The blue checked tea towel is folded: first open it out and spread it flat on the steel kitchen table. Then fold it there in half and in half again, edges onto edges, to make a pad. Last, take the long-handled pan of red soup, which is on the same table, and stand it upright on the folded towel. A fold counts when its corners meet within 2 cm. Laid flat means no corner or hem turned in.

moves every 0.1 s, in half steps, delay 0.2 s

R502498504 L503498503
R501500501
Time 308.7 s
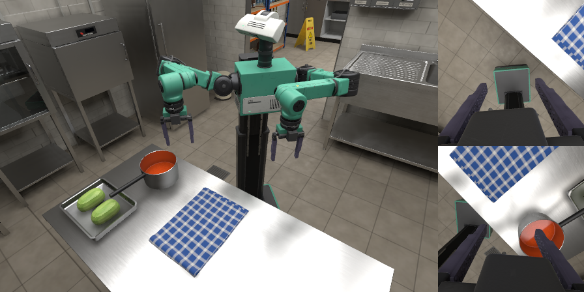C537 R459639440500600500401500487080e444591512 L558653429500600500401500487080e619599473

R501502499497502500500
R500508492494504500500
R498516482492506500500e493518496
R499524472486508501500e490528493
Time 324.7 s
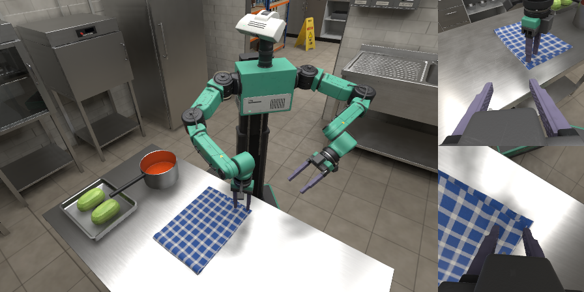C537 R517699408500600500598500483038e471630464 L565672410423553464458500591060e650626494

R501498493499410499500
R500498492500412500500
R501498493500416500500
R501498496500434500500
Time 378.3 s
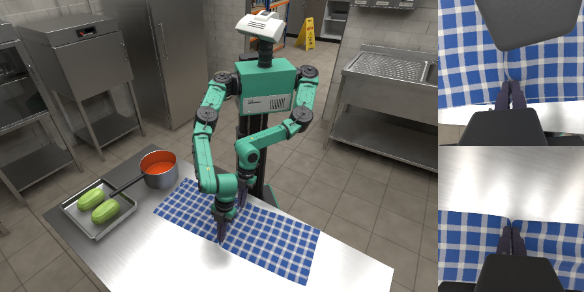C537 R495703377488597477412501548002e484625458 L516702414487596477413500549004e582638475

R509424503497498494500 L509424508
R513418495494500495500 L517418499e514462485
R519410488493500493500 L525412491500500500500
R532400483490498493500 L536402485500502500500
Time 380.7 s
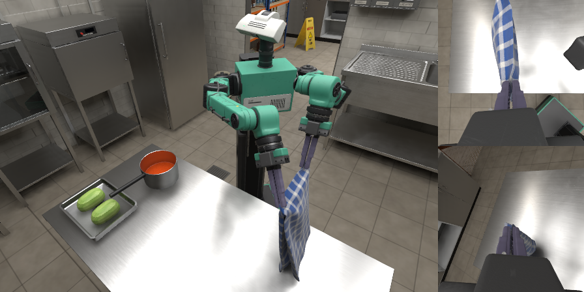C537 R536630354513573433419547535002e494599458 L560630391481592465417503555004e608607469

R449550540529502510500 L453548538
R449554540527502509500 L453552538503500500500
R449556540526504510500 L452554537
R446558540522504509500 L449558537501502501500
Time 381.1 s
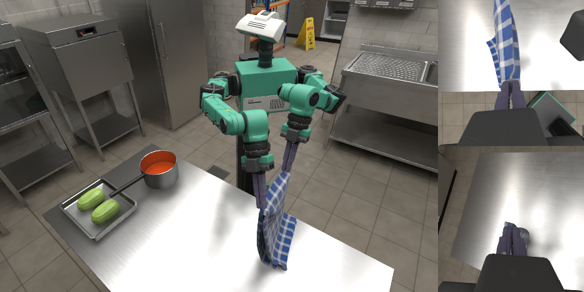C537 R525640362506586449417533545002e491600458 L549640398482594471417501556004e605612468

R445562542519502509500 L448562539e492534500
R446566543514502508500 L446566540e490532502
R445570542510502507500 L446568540499500501500
R445572542509502505500 L446570540497500503500
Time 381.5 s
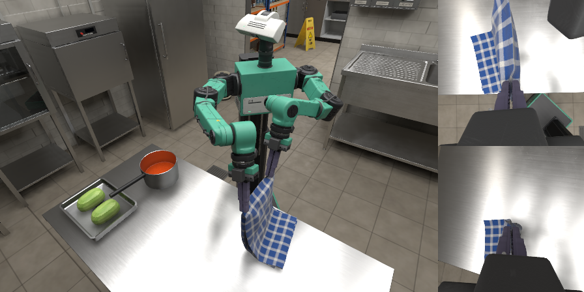C537 R513654370500593462416520550002e485604458 L537653406481594472417500556004e604620468

R445570542509502505500 L446570540497500503500
R448570542509502508500 L448570542497500503500
R446572540509504508500 L448570542
R446572540509504505500 L448572539497502503500
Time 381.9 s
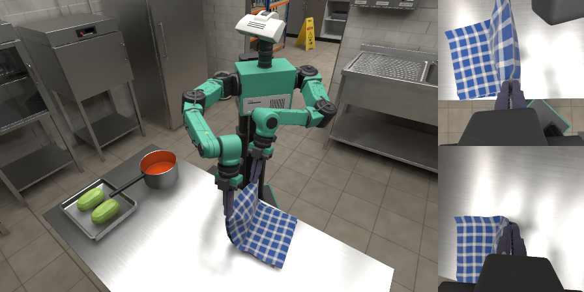C537 R501670378495595468416514552002e473608462 L525669414480593470417500556004e601629469

R446570540509502505500 L448572539
R446568540509502508500e481518512 L446570540496500502500
R448566539507502507500e482516511 L448566539496500502500
R456556536506502505500e483514512 L455556534497500503500
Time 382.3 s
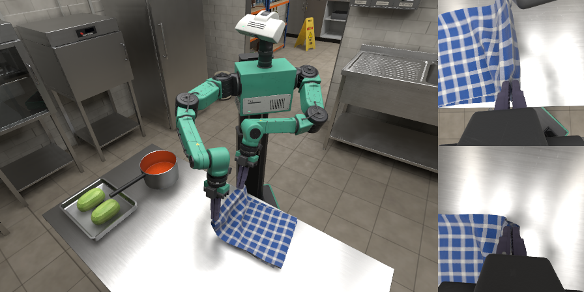C537 R489686386490596474417506555002e466613466 L513685422479593469417500556004e595637471

R463546531 L464546530497500503500
R466536528502500504500 L467536527
R464526527 L467528527
R467520527501500501500 L468520525
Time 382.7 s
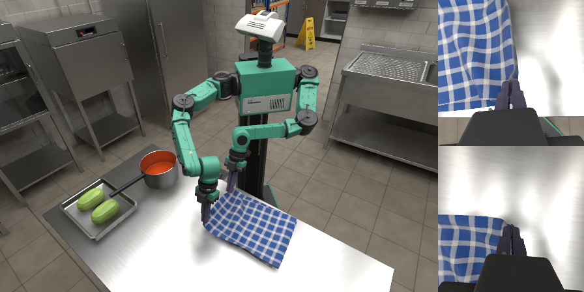C537 R479698393487597478417501556002e462616469 L503697429477592467417500556004e588642475

R471512522 L471512522
R479506516 L481506518
R486504512 L489504512
hold
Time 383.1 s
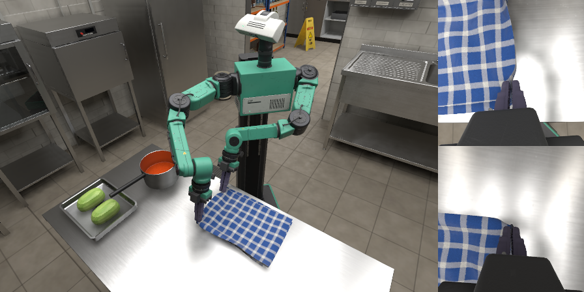C537 R472702398486597478417501556002e457618473 L496701434477591466417500556004e581644477

R499502501
L504502501500500500500
hold
L503500503
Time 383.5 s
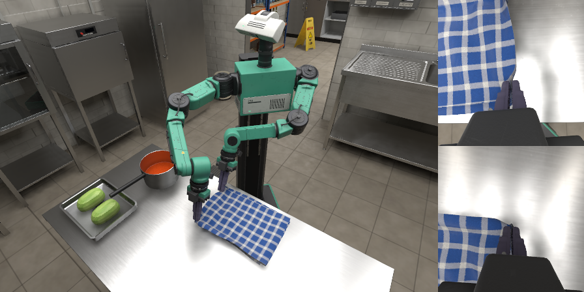C537 R471702399486597478417501556002e456618475 L495701434477591466417500556004e580644478

hold
R499490501501502501500 L500492503501502501500
R497478503502502504500 L499480504504502504500e507488493
R495458506503502506500 L497458506506504508500
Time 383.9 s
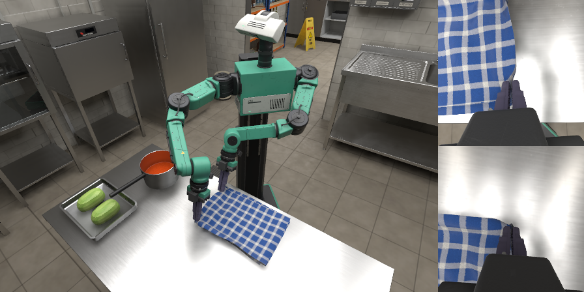C537 R471702399486597479417500556002e456618475 L495701435477591466417500556004e580644478

R492440509504502507500 L493438507507506510500
R490426510504502507500 L490426510508508512500
R486418512506502508500 L488420513509508514500
R482406513506502508500 L482408513510508515500
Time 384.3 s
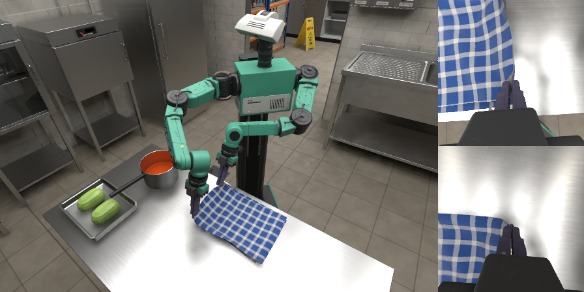C537 R470694399483597481418497557002e455615476 L494694435471591470419494558004e582642476

R479396513506504508500 L479396513510508515500
R475388515506504508500 L475390515510508515500
R475384515506502511500 L474388517510508515500e485452489
R474384517506502511500 L474386517510508515500e490430485
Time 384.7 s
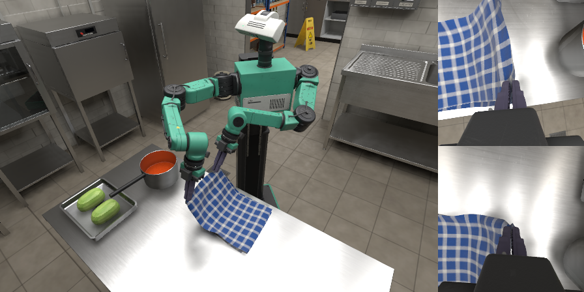C537 R465672402477596485419490558002e453609478 L489671438459589480425479562004e583637474

R475384515506504508500 L475384515509508517500e499418486
R478388515506504508500 L478390515508508515500e498412490
R481394512506502508500 L482396513508506512500
R483404512 L485404510505504510500e486426506
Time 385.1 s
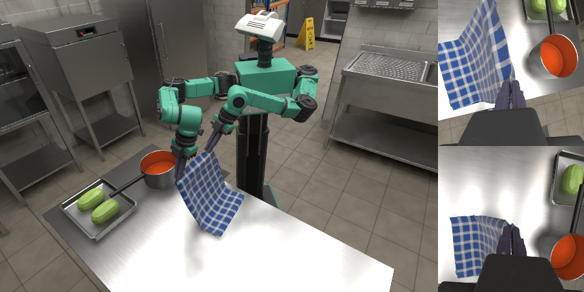C537 R459650404472595489421484559002e454602479 L484650440450586488430468564004e581623471

R488412510502502504500 L488412510503504508500e490424510
R492418506 L493416507e488434516
R500430500 L500430503500500503500e489446517
R522482488497498500500 L522484488496496496500e506474503
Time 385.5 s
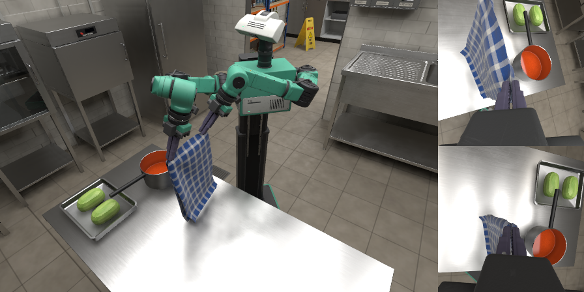C537 R455627406468594492423479560002e457595478 L480627442443582494436460565004e580606472

R544538476496498496500 L543538474492494488500e522504491
R554564465494498492500 L555564464492492485500
R557566463494496492500 L557568463491492483500
R557564465493496490500 L557566465491492481500
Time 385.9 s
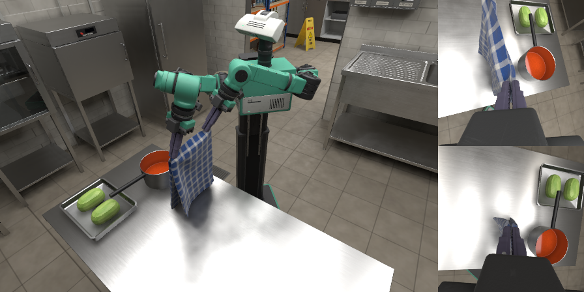C537 R461627403470595490422481560002e461593475 L485626439448584489432466565004e581600473

R557560468491496489500 L558562470488490478500
R555558470491496489500 L558558470488490478500
R558558467491496489500 L558558467488490478500
R560560465491498489500 L561560464489490482500
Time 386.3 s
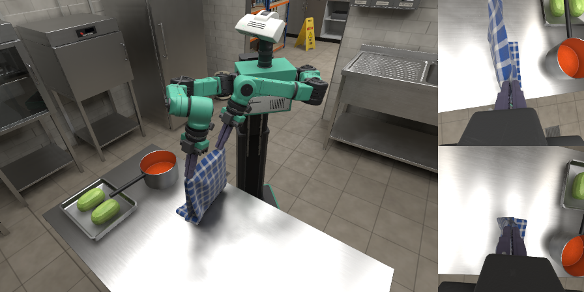C537 R471640395476596485419488558002e463598471 L496639431459589480424479562004e588604470

R561562464491498492500e526518478 L561562464491492486500
R561564464490496493500 L561566464495496490500
R561564464488496495500 L561568464
R558566464487496496500 L560568465500500497500
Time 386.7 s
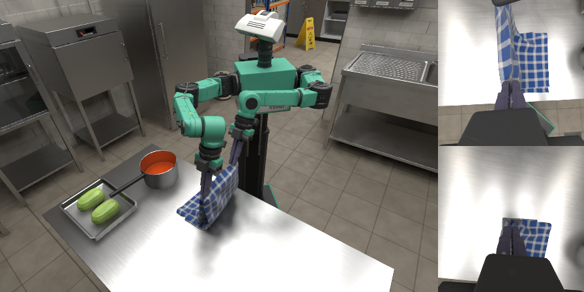C537 R483654387483596480418497557002e468602466 L508653423473592471419494558003e593608468

R558566464486498498500 L560568465
R558566464484498496500 L560568465497498497500
R560566465487496496500 L560568465
R558566467487496496500 L560566465500498497500
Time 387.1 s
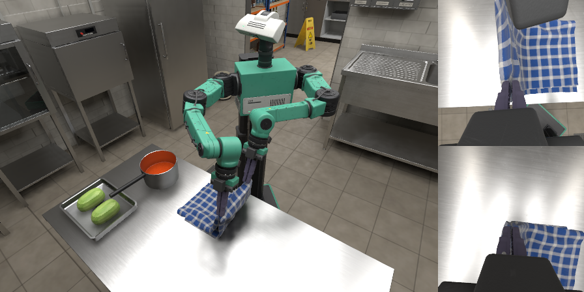C537 R496669378486595471417504555002e475608461 L520668414475592471418497558003e601615468

R558564464486498498500 L558566464500498497500
R555562464484498496500 L557566465
R554560465484496496500 L555564467497500497500e512522505
R548550471483494495500 L550554473500500497500
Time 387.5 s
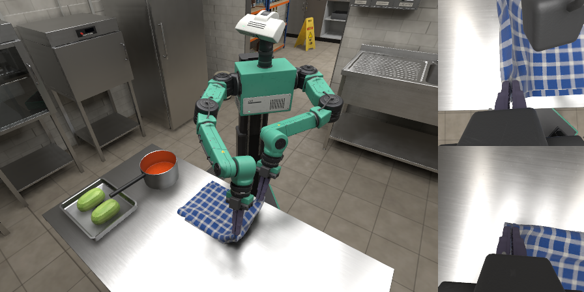C537 R508684370489592463416511553002e485616457 L533683406477593470418498557003e607622468

R542540476479494494500 L543542477
R536530479476494494500 L537534480
R535524480477496492500 L536528479500500497500
R533518482480496492500 L535520480
